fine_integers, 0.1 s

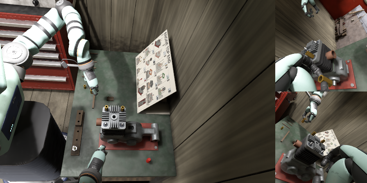R 475 -184 1081, 7 20 -98, 36 91 21, 14, tips 14 20 91, 14 58 92, 6 36 62. L 420 119 1035, 3 -4 -100, -57 82 -5, 4, tips 15 -26 90, 15 -48 92, 6 -38 52. Base. Camera 512 -331 1797, 12 51 -85, 99 -2 13
47528,-18381,108142,5856,30321,3222,1418,1401,2044,9077,1449,5817,9175,564,3625,6201,42049,11907,103480,-9403,29796,-690,390,1469,-2626,9027,1536,-4765,9167,559,-3786,5242,0,0,0

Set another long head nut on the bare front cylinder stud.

47503,-18387,108157,5854,30321,3240,1403,1433,1994,9073,1447,5823,9171,563,3617,6201,43485,8640,107615,-11777,28899,-799,0,1537,-3199,8793,1637,-4233,8911,559,-3789,5233,2,-1,-1
